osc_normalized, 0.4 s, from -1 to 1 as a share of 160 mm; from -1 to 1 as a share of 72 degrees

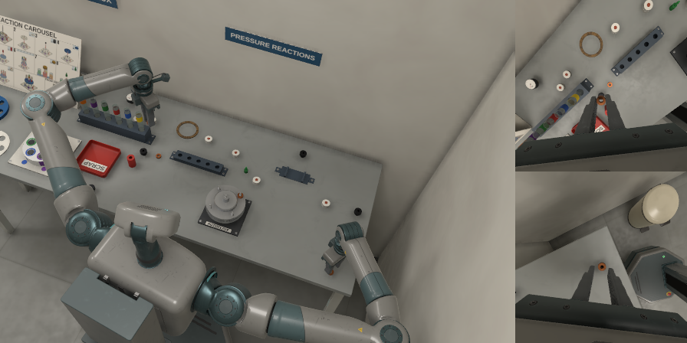R 438 -450 43, 0 2 -100, -91 42 0, 32. L 576 389 189, 0 1 -100, -44 -90 -1, 21. Base. Camera -333 -439 1623, 52 21 -83, 46 -89 6

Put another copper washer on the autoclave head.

[-0.002, -0.005, -0.004, 0.001, 0.000, -0.003, 0.50, -0.217, -0.531, -0.091, 0.000, 0.000, 0.000, 0.81, 0.000, 0.000, 0.000]
